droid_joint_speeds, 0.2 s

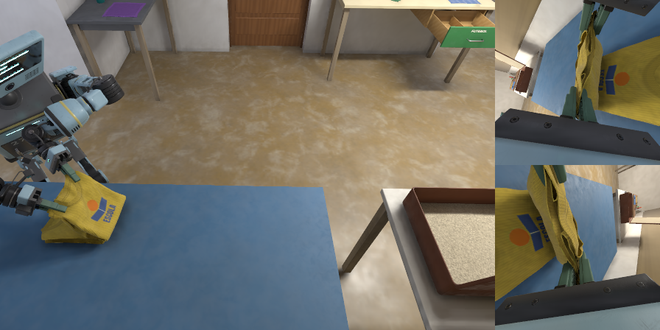R joints 127 31 -73 84 82 -53 -81, 711 -59 171, 56 59 -58, 42 40 81, 8. L joints 148 15 -98 106 50 -90 28, 620 25 175, 86 9 -50, -43 -39 -81, 7. Torso joints 238. Base. Camera 1507 26 1000, -47 45 -76, 69 72 0

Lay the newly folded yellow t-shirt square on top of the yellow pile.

[-0.35, 0.49, 0.03, 0.66, -0.25, 0.35, 0.16, 0.94, -0.15, -0.36, -0.16, 0.14, -0.26, -0.34, 0.40, 0.95, 0.000, 0.000, 0.000, 0.00]
